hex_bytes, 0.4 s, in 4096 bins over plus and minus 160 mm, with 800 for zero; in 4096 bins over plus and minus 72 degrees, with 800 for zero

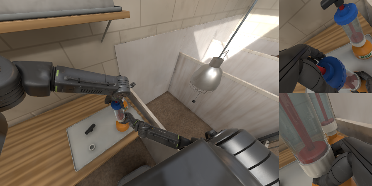R -132 623 328, -89 45 5, 4 -3 100, 33, tips 13 11 104, 18 58 105, 4 56 105, -10 58 102, -23 58 92. L -132 437 324, 8 100 -5, 83 -10 -55, 81, tips 13 9 104, 18 -88 105, 3 -89 105, -11 -89 103, -24 -87 86. Base. Camera 1569, 0 73 68, 100 0 0

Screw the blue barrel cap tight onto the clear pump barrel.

8027FF804800800800C5C8008008008008008008008008008008008008008008008068017FA7FF7F883629B8027B37FE7FF85580380184A7FF80182A80180C829811800800800
